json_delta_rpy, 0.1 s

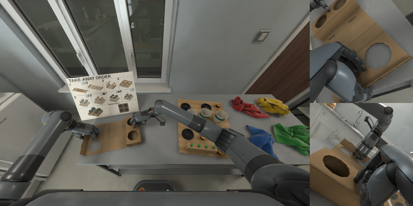R 458 129 53, -11 48 -87, -19 85 49, 0, tips 23 44 81, 24 50 125, 6 44 75, -13 40 67. L 390 412 25, -5 20 -98, -21 96 20, 37, tips 17 -19 123, 26 -71 124, 6 -75 124, -15 -72 121. Base. Head 0 49. Camera 125 -2 654, 66 0 -75, 0 -100 0

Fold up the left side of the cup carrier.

{"left": {"position": {"x": 1.3, "y": -5.7, "z": 1.5}, "rotation": {"roll": 1.3, "pitch": 0.3, "yaw": 0.0}, "thumb": {"thumb_x": 0.5, "thumb_y": 2.2, "thumb_z": 0.3}, "index": {"index_x": -0.2, "index_y": -0.9, "index_z": 0.3}, "middle": {"middle_x": 0.0, "middle_y": -1.3, "middle_z": 0.4}}}
